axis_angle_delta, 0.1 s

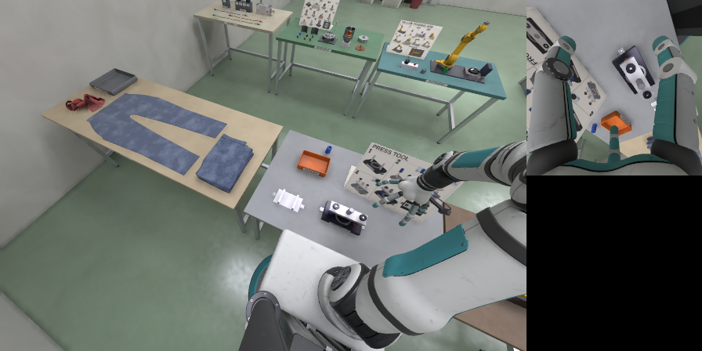R 481 -155 1127, 0 0 -100, 0 100 0, 158, tips 0 -90 147, 85 -28 147, 53 73 147, -53 73 147, -85 -28 147. Base. Camera 4 217 1790, 46 22 -86, 42 -91 0

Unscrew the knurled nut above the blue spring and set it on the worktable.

position: 0.0 -0.1 0.0; rotation: 0.84 -0.46 0.29 0.1
base: 0.4 0.8 -0.1
